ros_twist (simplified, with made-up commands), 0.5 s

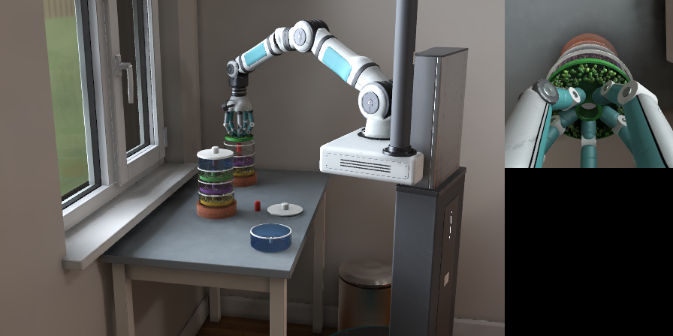R 720 -219 198, 0 0 -100, 61 -79 0, 23, tips 0 -20 145, 19 -6 145, 11 16 145, -12 16 145, -19 -6 145. Base. Camera -601 1783 713, 51 -82 -26, -85 -53 -1

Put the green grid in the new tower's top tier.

twist: {linear: {x: 0.000, y: 0.001, z: -0.061}, angular: {x: 0.00, y: 0.00, z: 0.00}}
gripper: {position: 0.008}
thumb: {thumb_x: 0.000, thumb_y: 0.000, thumb_z: 0.000}
index: {index_x: 0.000, index_y: 0.000, index_z: 0.000}
middle: {middle_x: 0.000, middle_y: 0.000, middle_z: 0.000}
ring: {ring_x: 0.000, ring_y: 0.000, ring_z: 0.000}
little: {little_x: 0.000, little_y: 0.000, little_z: 0.000}
cmd_vel: {linear: {x: 0.000, y: 0.000}, angular: {z: 0.000}}
